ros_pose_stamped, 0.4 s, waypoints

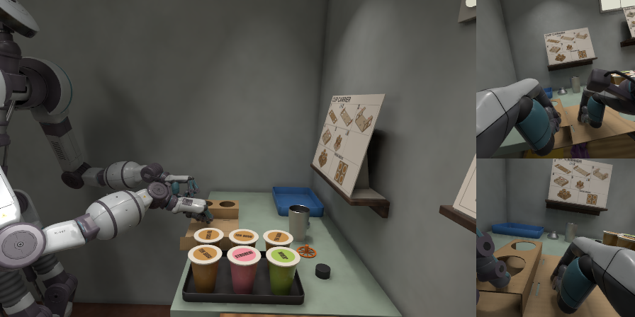R 700 89 817, 41 35 -84, 90 -29 32, 0, tips 30 54 100, 25 62 154, 8 54 93. L 631 182 875, 48 -42 -77, -87 -9 -49, 0, tips 30 -54 100, 26 -59 153, 8 -55 93. Base. Camera 764 -991 1335, 6 97 -22, 100 -6 2
right_pose: {position: {x: 0.6995, y: 0.0892, z: 0.8166}, orientation: {x: -0.753, y: -0.596, z: -0.278, w: 0.011}}
right_gripper: {position: 0.0000}
right_thumb: {thumb_x: 0.0296, thumb_y: 0.0545, thumb_z: 0.0998}
right_index: {index_x: 0.0254, index_y: 0.0621, index_z: 0.1543}
right_middle: {middle_x: 0.0082, middle_y: 0.0544, middle_z: 0.0934}
left_pose: {position: {x: 0.6306, y: 0.1823, z: 0.8747}, orientation: {x: -0.655, y: 0.675, z: -0.337, w: 0.026}}
left_gripper: {position: 0.0000}
left_thumb: {thumb_x: 0.0296, thumb_y: -0.0536, thumb_z: 0.1001}
left_index: {index_x: 0.0259, index_y: -0.0591, index_z: 0.1534}
left_middle: {middle_x: 0.0082, middle_y: -0.0547, middle_z: 0.0934}
base: {forward: 0.0000, left: 0.0000, turn_left: 0.000}

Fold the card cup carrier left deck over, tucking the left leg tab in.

right_pose: {position: {x: 0.7028, y: 0.0871, z: 0.8005}, orientation: {x: -0.757, y: -0.595, z: -0.269, w: 0.013}}
right_thumb: {thumb_x: 0.0302, thumb_y: 0.0544, thumb_z: 0.0999}
right_index: {index_x: 0.0225, index_y: 0.0746, index_z: 0.1561}
right_middle: {middle_x: 0.0081, middle_y: 0.0541, middle_z: 0.0938}
left_pose: {position: {x: 0.6335, y: 0.1826, z: 0.8737}, orientation: {x: -0.656, y: 0.676, z: -0.336, w: 0.025}}
left_thumb: {thumb_x: 0.0302, thumb_y: -0.0546, thumb_z: 0.1001}
left_index: {index_x: 0.0255, index_y: -0.0599, index_z: 0.1537}
left_middle: {middle_x: 0.0082, middle_y: -0.0547, middle_z: 0.0933}
base: {forward: -0.0001, left: 0.0000, turn_left: 0.000}
